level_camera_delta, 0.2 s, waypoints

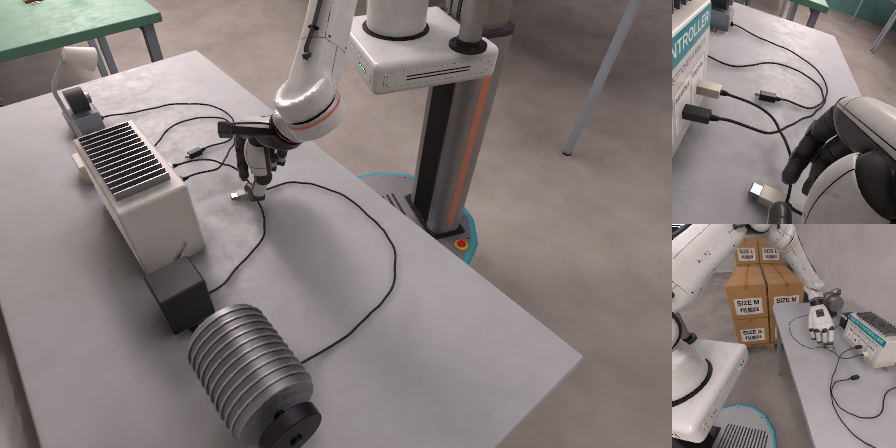R -175 566 656, -27 96 -7, -37 -3 93, 9, tips 24 45 155, 25 89 157, 9 61 105, -14 57 93, -31 56 82. Base. Camera 1457, 0 71 70, 100 0 0

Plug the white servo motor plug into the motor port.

R502504500500501499501t499500500i500499500m500500501r500500500l500500501 B500500500
